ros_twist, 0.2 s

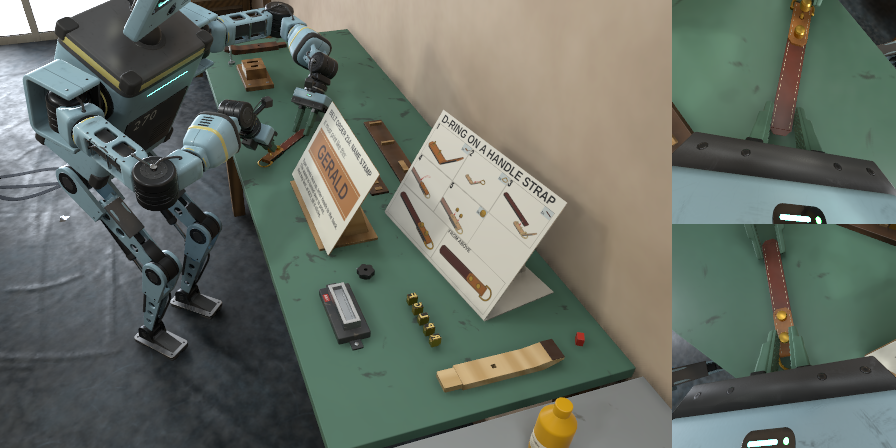R 418 104 44, 5 61 -79, 100 -7 1, 15. L 431 268 17, -5 -64 -76, -100 8 0, 29. Base. Camera 1265 -1156 967, -35 70 -63, 89 45 0

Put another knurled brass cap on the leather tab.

right_twist: {linear: {x: -0.002, y: 0.006, z: -0.018}, angular: {x: 0.01, y: 0.01, z: -0.02}}
right_gripper: {position: 0.000}
left_twist: {linear: {x: 0.000, y: 0.000, z: 0.000}, angular: {x: 0.00, y: 0.00, z: 0.00}}
left_gripper: {position: 0.000}
cmd_vel: {linear: {x: 0.000, y: 0.000}, angular: {z: 0.00}}
